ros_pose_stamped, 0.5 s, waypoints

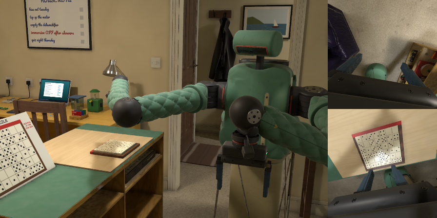R 161 -694 174, 0 0 -100, -100 -3 0, 50. L 873 54 242, 0 0 -100, 0 -100 0, 110. Base. Camera 1747 163 652, -91 -35 -22, -36 93 1
right_pose: {position: {x: 0.1611, y: -0.6939, z: 0.1743}, orientation: {x: -0.716, y: 0.698, z: 0.000, w: 0.000}}
right_gripper: {position: 0.0499}
left_pose: {position: {x: 0.8733, y: 0.0538, z: 0.2419}, orientation: {x: -1.000, y: 0.000, z: 0.001, w: 0.001}}
left_gripper: {position: 0.1100}
base: {forward: 0.0000, left: 0.0000, turn_left: 0.000}

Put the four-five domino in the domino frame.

finished: true
